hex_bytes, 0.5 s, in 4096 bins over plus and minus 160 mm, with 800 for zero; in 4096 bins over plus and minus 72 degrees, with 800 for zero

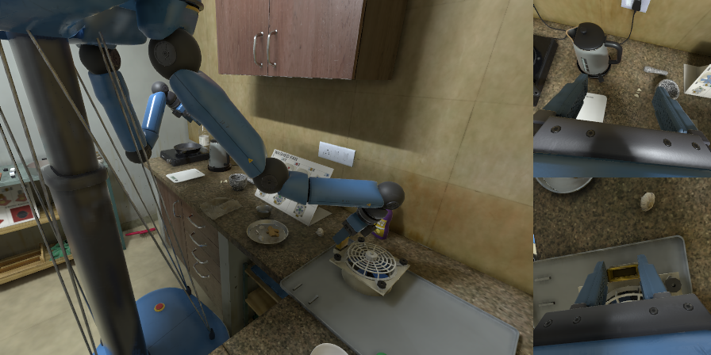R 261 484 675, -33 87 38, 76 0 65, 44. L -370 239 1317, 53 71 47, 67 0 -75, 94. Base. Camera 1326, 1 39 92, 100 -3 0

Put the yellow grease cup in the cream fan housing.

7BF7FE85B8008008008F8800800800800800800000800800800
